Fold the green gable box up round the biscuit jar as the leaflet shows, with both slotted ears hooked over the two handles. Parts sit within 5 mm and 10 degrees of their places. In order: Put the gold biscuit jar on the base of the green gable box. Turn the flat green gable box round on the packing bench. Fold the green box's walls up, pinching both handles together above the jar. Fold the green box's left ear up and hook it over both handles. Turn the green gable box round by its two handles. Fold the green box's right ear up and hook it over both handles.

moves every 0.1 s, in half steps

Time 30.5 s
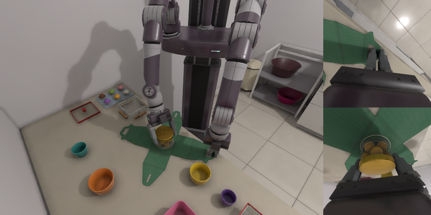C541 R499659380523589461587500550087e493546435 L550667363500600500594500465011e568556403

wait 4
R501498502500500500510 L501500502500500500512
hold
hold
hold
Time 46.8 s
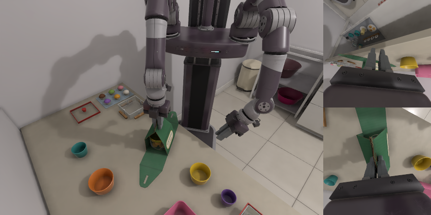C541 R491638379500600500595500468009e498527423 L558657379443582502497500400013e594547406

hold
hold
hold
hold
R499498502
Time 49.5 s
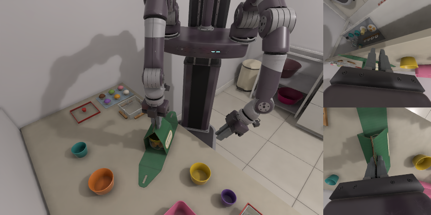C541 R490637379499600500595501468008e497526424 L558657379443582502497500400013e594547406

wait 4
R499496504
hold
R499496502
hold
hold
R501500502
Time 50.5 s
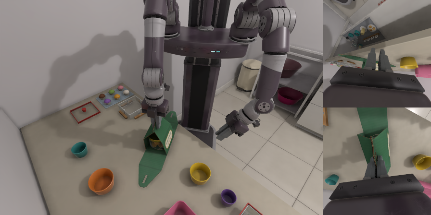C541 R490637379500600500595501468008e497526424 L558657379443582502497500400013e594547406

R502504501
R504508501
R506508500
R509508502
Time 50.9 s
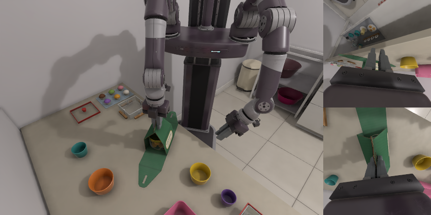C541 R490638379499600500595501468008e497527423 L558657379443582502497500400013e594547406

R513508500
R513508500
R513506500
R509504502
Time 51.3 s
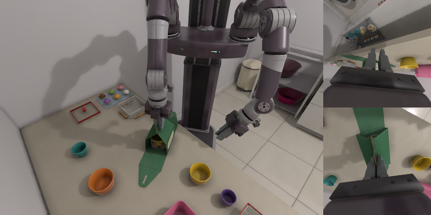C541 R493638378499600500595501468008e499527423 L558657379443582502497500400013e593547406

R507504502
hold
hold
hold
R501508504
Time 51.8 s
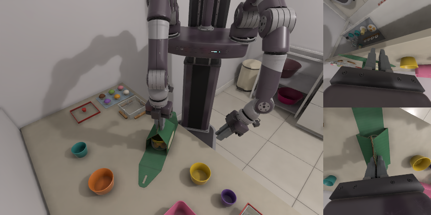C541 R493638378499600500595501468008e499527423 L558657379443582502497500400013e594547406

R501512504
R501512504
R499512504
hold
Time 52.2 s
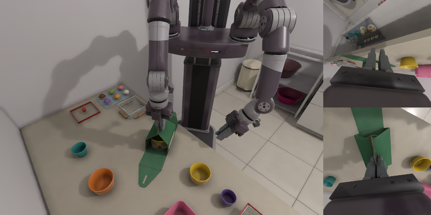C541 R493639378500600500595500468008e499528422 L558657379443582502497500400013e594547406

R497504505
R493498506500500500500
R490492507
R490490507
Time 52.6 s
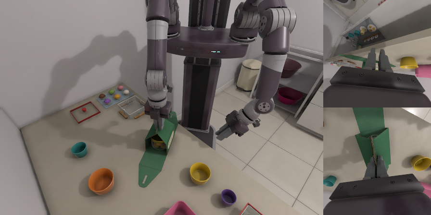C541 R492638378500600500595500468008e498528423 L558657379443582502497500400013e594547406

R493490506
R497492505
R499492504500500500512
R499492502
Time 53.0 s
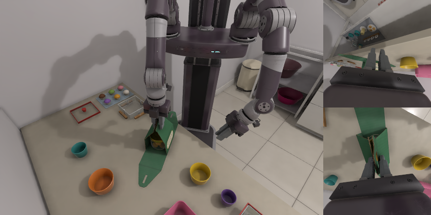C541 R491637379500600500595500468019e498526424 L558657379443582502497500400013e594547406

R499492502500500500513
hold
hold
R501498502
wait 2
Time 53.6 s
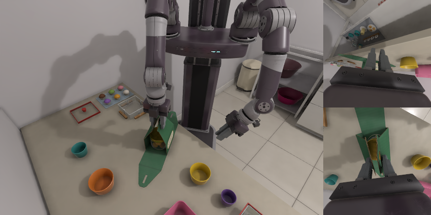C541 R491636379500600500595500468032e498525424 L558657379443582502497500400013e594547406

R497498503
R493498504500500500496
R491498505
R493498504500500500497
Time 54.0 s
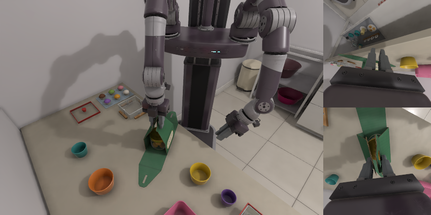C541 R490636379500600500595500468025e497525424 L558657379443582502497500400013e594547406

R497500503
R501500502500500500493
hold
R502500501498500501494
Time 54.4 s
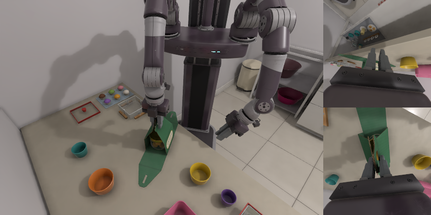C541 R490636379500600500595500468018e497526424 L558657379443582502497500400013e594547406

R502502501
R503500503
R503500503
hold
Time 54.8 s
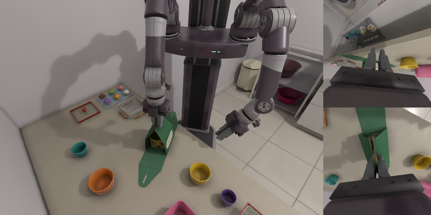C541 R491637379499600500595500468012e497525424 L558657379443582502497500400013e594547406

R501500502500500500494
hold
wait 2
R501496502500500500497
hold
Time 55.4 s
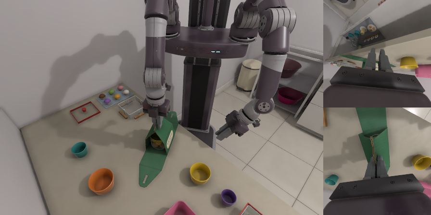C541 R491637379499600500595500468007e498526424 L558657379443582502497500400013e594547406

hold
hold
R499480502 L484498503500498500500
R499458502500504500500 L472498504
R499428502499514498500 L476498505500498500500
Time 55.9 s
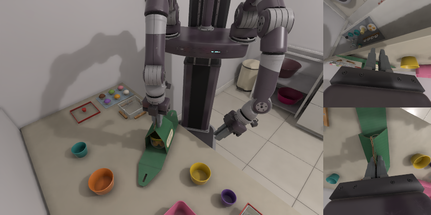C541 R491635379499600500595501468007e498523425 L556657379443582502497500400013e592547406

R497410505499528498500
R496418507500556500500
R494442508500580500500
R493470511500592500500
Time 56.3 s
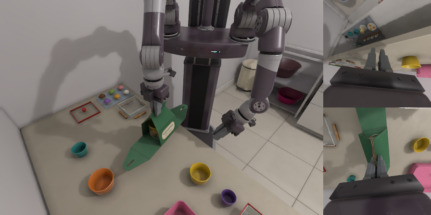C541 R490618380500600500576500435007e498513430 L554657379443582502498500400013e591547406

R493488511499594498500 L500498500
R495498512499594498500
R499498511499590498500 L499498502
R501496510500568500500 L489498503
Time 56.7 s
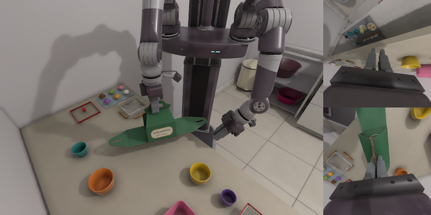C541 R489617381500600500526500403007e497511432 L554657379443582502498500400013e591547406

R500496508502542499500 L476498503
R500498506502520499500 L465498502
R499500502 L463494501
R501506502 L473480502
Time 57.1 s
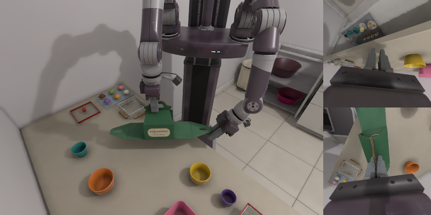C541 R489617382500600501498500400007e497511432 L548657379443582502498500400013e586547407

R501514502 L489466503499500502500
R501530504498500501500 L492466502
R501546502 L487474504501500504500
R501554502 L478480503501500504500
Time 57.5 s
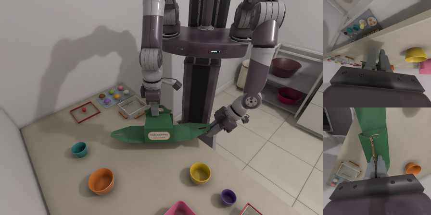C541 R489624383500600500498500400007e497515429 L545651380442581501498500400013e585542408

R500552500 L471482500
R501546502 L463482503499500504500
R501538504 L460478506
R501524504 L457474504
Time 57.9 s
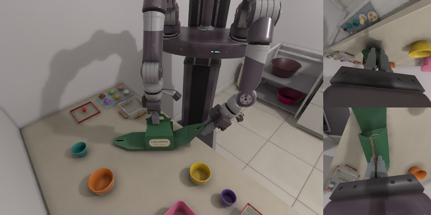C541 R489634382500600500498500400007e496522426 L538648379440580501498500400013e581540410

R501514502 L459474504501500502500
R501510502 L463478503501500504500
R501510502 L467482502
R501508502 L471484500
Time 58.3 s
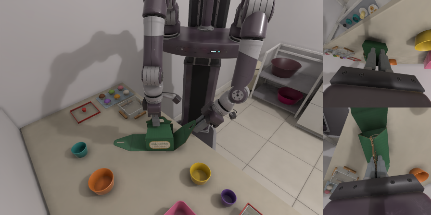C541 R489637382500600500498500400007e496524425 L530643380439579501498500400013e577537411

R499510502 L474486504499500502500
R499512502 L478488503
R499512502 L482492503
R499510504 L490496501
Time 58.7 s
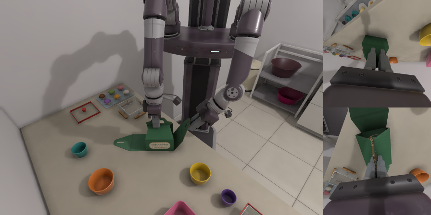C541 R489639382499600499498499400007e496526424 L525641380438578501498500400013e575536412

hold
hold
hold
L476492503501500502500
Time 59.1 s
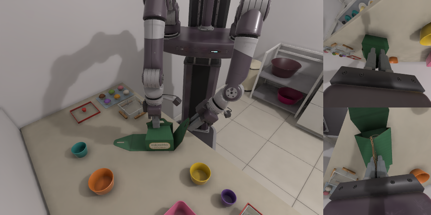C541 R489639382499600499498499400007e496526424 L525641380438578501498500400013e574537412

R499504504 L451490504501500504500
L437494504
L436500503499500502500
L445506504
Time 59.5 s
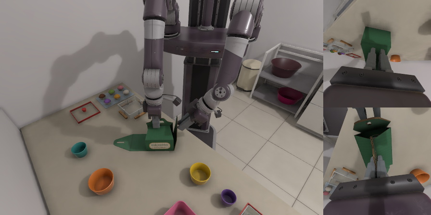C541 R489640382499600499498499400007e496526424 L515641380437577501498500400013e568538413

L454508501501500502500
L471506500501500502500
L484504503
L490502503
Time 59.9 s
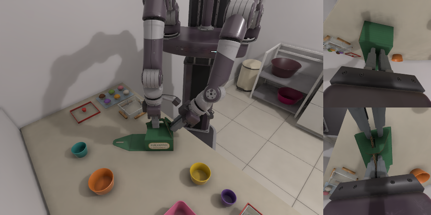C541 R489640382499600499498499400007e496526424 L507642380436577501498500400013e565541414

hold
L492502502
hold
L497502503
L517498501
R505500503 L544496499
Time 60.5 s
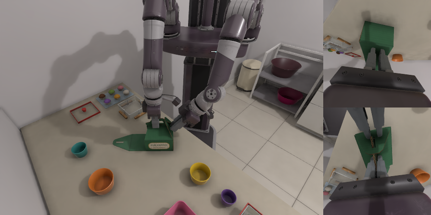C541 R489640382499600499498499400007e496526424 L507642380436577501498500400013e565541414

R503484503e499504496 L575498500e540482488
R503462503 L594504501499500498500
R503426503 L600516499499500496500
R503404503499498498500 L601530501500500494500
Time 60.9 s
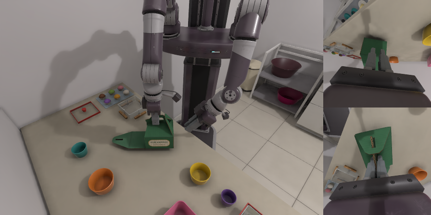C541 R489635382500600500498500400007e497521427 L523643380436577501498500400013e575538411

R499414504500488500500 L596540500500500492500
R495438504500470500500 L594546501500500492500
R493470506502442499500 L585544499500500492500
R491488505501416502500 L575540500500500494500
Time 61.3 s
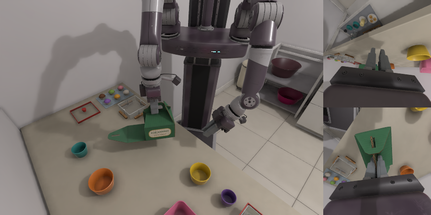C541 R488619383500600500520500402007e497512432 L544652379440580501498500400013e586543408

R492496507501402502500 L559532501500500494500
R493496506500400500500 L544522501
R498498507500400500500 L524510503499500496500
R502498506501402502500
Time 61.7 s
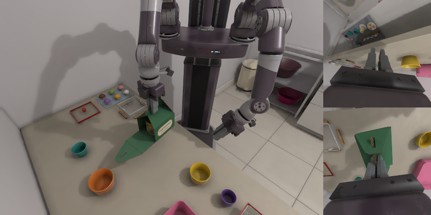C541 R487619383500600500580500440007e496512432 L554657379442582501498500400013e591547407

R505498503501402502500
R507496502500400500500
R511496501500402500500
R513496500500400500500
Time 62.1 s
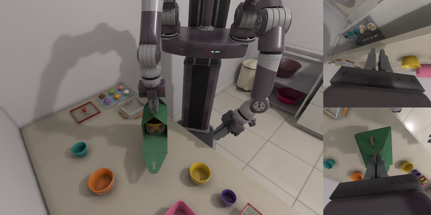C541 R488619384500600500600500507007e497512432 L554657379443582501498500400013e591547407

R516498497499400502500 L501498502
R518498497499402502500
R518496497500402500500
R518496497500400500500
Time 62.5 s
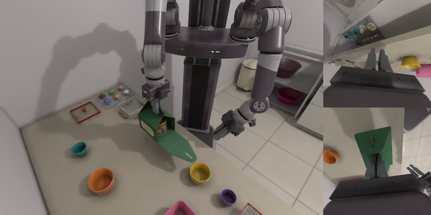C541 R491619383500600500576500565007e499512432 L554657379443582501498500400013e591547407

R518498497500400500500
R516500497499406502500
R512508498498428501500
R508518500500454500500
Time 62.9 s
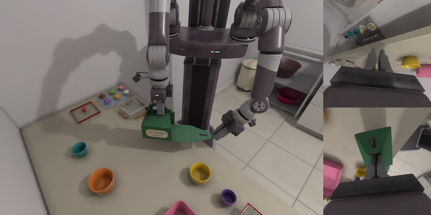C541 R495620381500600500517500599007e501513431 L554657379443582501498500400013e591547407

R502538501500478500500
R501554502 L494498502500500500511
R499558502 L470498503
R499554502 L436498503501500502530
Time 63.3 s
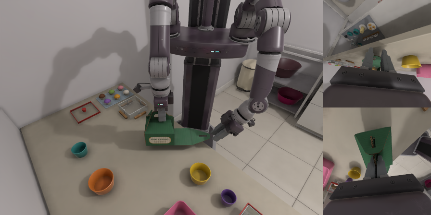C541 R496631381500600500502500600007e500520427 L551657379443582501498500400024e589547407

R499544502 L403496504
R499534502 L385494506499500502515
R499520502 L383494506
R501512502 L395494505499500502507
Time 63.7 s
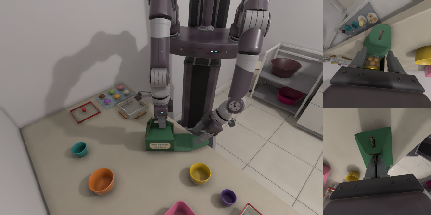C541 R495639381500600500503500600007e500526425 L530657380442582501498500400058e575548409

R501506504 L418496506
R501502504 L442496503
Re501502489 L470498503501500502500
L490496501
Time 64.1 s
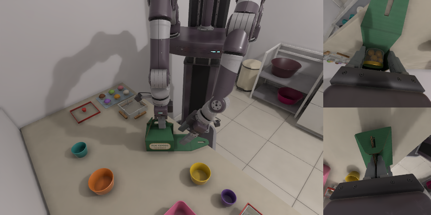C541 R495639381500600500503500600007e500527424 L517657380442581501498500400065e567550411

hold
hold
hold
hold
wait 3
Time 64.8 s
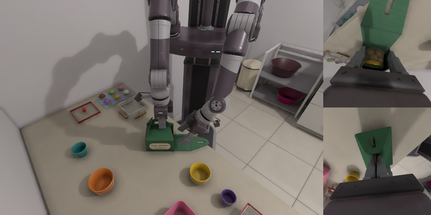C541 R495639381500600500503500600007e500526424 L517657380441581501498500400065e567550411

L490504503500500508469
L478512504499500517500
Re499502498 L468518503500500521500e497546497
L461516503500500521500
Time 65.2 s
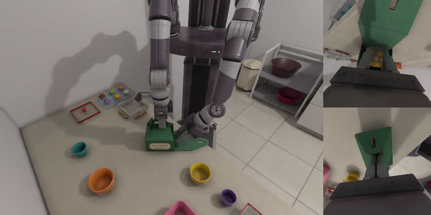C541 R495639381500600500503500600007e500526424 L513659380434575502498500400034e567556411

L465512502499500517500
R501502504 L473506502499500511500
L482500503
L488498502
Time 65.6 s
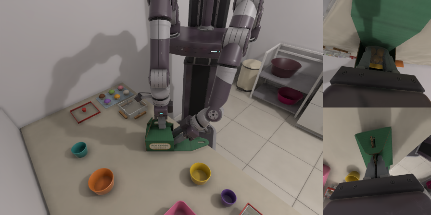C541 R495639381500600500503500600007e500526424 L506661381428570502498500400034e566562411

L492498502
L494498502
L496498501
L496498501
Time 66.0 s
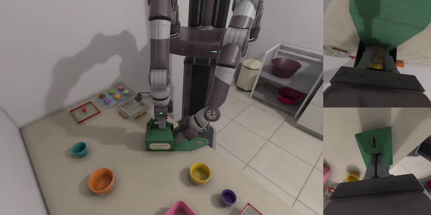C541 R495639381500600500503500600007e500526424 L505661381428570502498500400034e565562412

hold
L501498502
L511496501499500498500
L521494502499500496500
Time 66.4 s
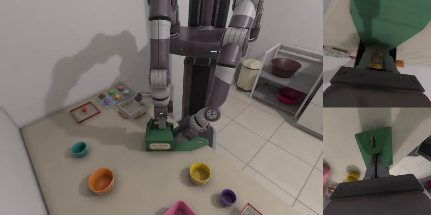C541 R495640381500600500503500600007e500526424 L506661380429570502498500400034e565562412

L536488502498500488500
L546484501501500481500
L546478499500500479500
L540480501500500479500
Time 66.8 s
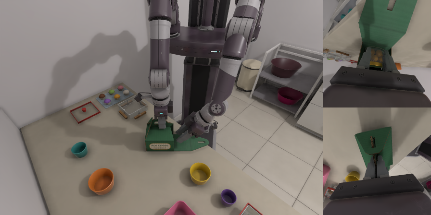C541 R495640381500600500503500600007e500526424 L515658380438578501498500400034e567554411

L525486501
hold
hold
hold
hold
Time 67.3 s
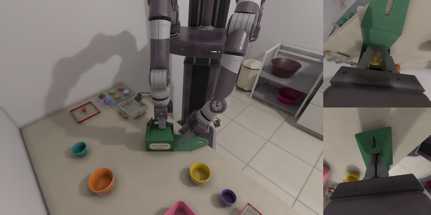C541 R495640381500600500503500600007e500526424 L517657380441581501498500400034e568550411

hold
L532498501499500498496
L566500499499500498488
L598502500
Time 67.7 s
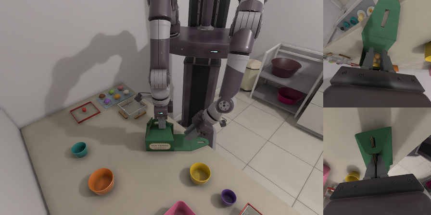C541 R495640381500600500503500600007e500526424 L526657380441581501498500400022e571549410

L615502501499500498494
R501500504 L617500500
R501496504e500502500 L604502500e564490483
R501488504e501494502 L582502500501500498500
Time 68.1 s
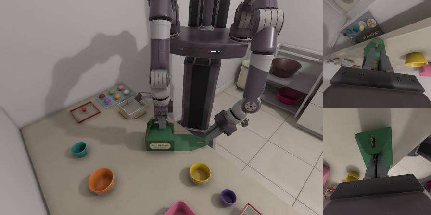C541 R495639381500600500503500600007e500526424 L548657379442581501498500400016e586547408

R501476502 L559500501
R501458502 L532500503
R499442502 L511500503499500498497
R499432502
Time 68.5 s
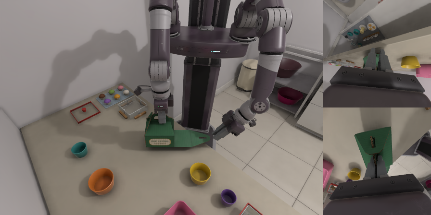C541 R496632381500600500503500600007e500521426 L554657379443582501498500400013e591547406

R499434504
R501446502
R501458502 L499498502
R501474502 L488498502
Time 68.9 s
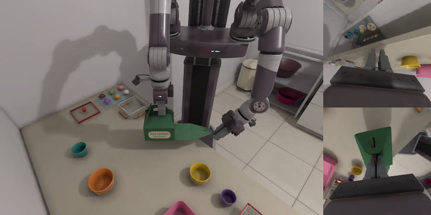C541 R496621381500600500503500600007e501513430 L554657379443582501498500400013e591546406

R501486502 L476498503
L465498502
L463494503
R499506502 L474478504
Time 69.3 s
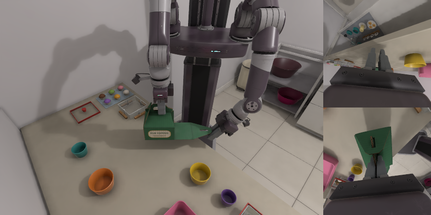C541 R496620381500600500503500600007e501512431 L547657379443582501498500400013e587546407

R499518502 L487462504501500502500
R501536502 L486456502499500504500
R501550502 L476458503500500506500
R501558502 L459460502
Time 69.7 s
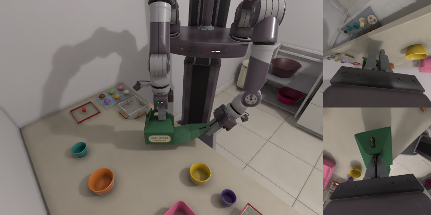C541 R496628381500600500503500600007e501517428 L543648380441581501498500400013e585540409

R499556504 L442460503501502504500
R499548504 L428462503500502506500
R499536502 L420468505500500506500
R501522502 L416474505500500506500
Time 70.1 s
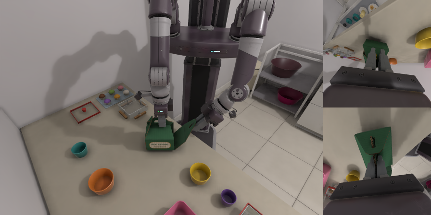C541 R495638381500600500503500600007e500525424 L528641380438579501498500400013e577536412

R501512502 L413482503500500506500
R501504502 L420494505
R501502502 L428502503501500504500
L445508504
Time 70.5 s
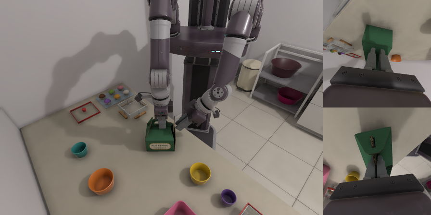C541 R495639381500600500503500600007e500526424 L511641380436577502498501400013e568538413

L459508504
L474506504
L484504501
L488504502
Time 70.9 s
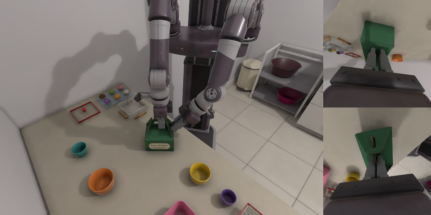C541 R495640381500600500503500600008e500527424 L508642380436577502498501400013e565540413

hold
hold
L497504503
R507500504500498500526 L503504503
L505504503
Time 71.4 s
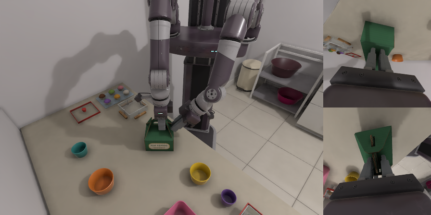C541 R495640381500600500503500600034e500527424 L508642380436577502498501400013e565541413

R502498501
hold
R501494502498500501513 L504496501498500501518
R501478502 L519492501
